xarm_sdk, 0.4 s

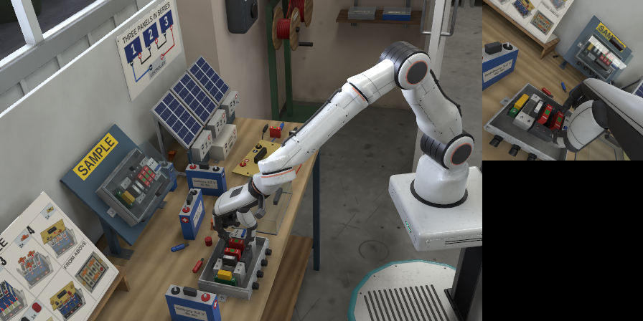R 709 149 85, -2 0 -100, 92 -39 -1, 26, tips 21 33 176, 22 97 178, 9 64 89, -14 61 79, -31 59 72. Base. Camera 660 1188 1102, 1 -81 -58, -99 5 -9
arm.set_servo_cartesian([709.4, 149.2, 84.8, -179.2, 0.5, 67.4])
arm.set_gripper_position(161)
arm.move_thumb(20.8, 33.3, 176.2)
arm.move_index(21.6, 97.3, 178.3)
arm.move_middle(9.5, 63.6, 88.5)
arm.move_ring(-14.1, 61.2, 79.4)
arm.move_little(-31.0, 59.1, 71.9)
base.move(0.0, 0.0, 0.0)

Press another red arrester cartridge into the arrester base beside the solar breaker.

arm.set_servo_cartesian([689.5, 104.7, 125.8, -179.2, 0.5, 67.4])
arm.set_gripper_position(284)
arm.move_thumb(21.7, 20.1, 176.2)
arm.move_index(21.6, 112.4, 178.2)
arm.move_middle(9.0, 63.4, 98.1)
arm.move_ring(-14.0, 57.3, 86.9)
arm.move_little(-30.5, 56.3, 78.4)
base.move(0.0, 0.1, 0.0)
